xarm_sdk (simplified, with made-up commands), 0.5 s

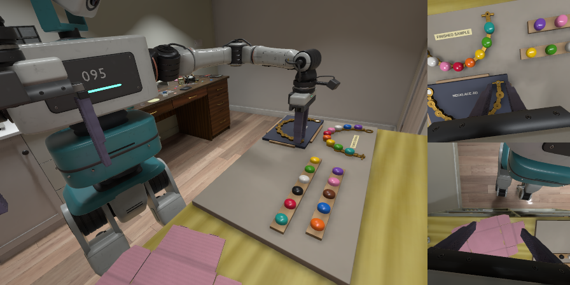R 305 -139 1053, 0 0 -100, 0 100 0, 128. L 387 527 868, 0 0 -100, 14 -99 0, 38. Base. Camera 666 -126 1221, -67 58 -47, 69 71 -10
right.set_servo_cartesian([305.2, -138.9, 1053.3, -180.0, 0.0, 179.9])
right.set_gripper_position(850)
left.set_servo_cartesian([387.5, 527.0, 868.0, -179.8, -0.2, 8.0])
left.set_gripper_position(254)
base.move(0.0, 0.0, 0.0)

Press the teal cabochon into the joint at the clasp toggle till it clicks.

right.set_servo_cartesian([305.1, -139.0, 1053.3, -180.0, 0.0, 179.9])
left.set_servo_cartesian([394.0, 511.6, 894.4, -180.0, -0.1, 7.8])
